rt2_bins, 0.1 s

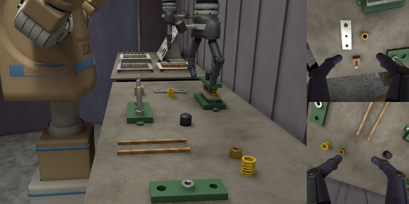R 421 -300 210, -1 1 -100, -36 93 1, 63, tips 0 -42 146, 0 37 147. L 425 250 233, 0 0 -100, -13 -99 0, 74, tips 0 49 147, 0 -42 147. Base. Camera 214 -995 360, 11 95 -30, 99 -11 0

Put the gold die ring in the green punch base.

0 139 121 119 128 127 136 146 128 125 128 128 123 127 130 136 116 127 128 125 94 128 128 128 128 128 128 128 128 128
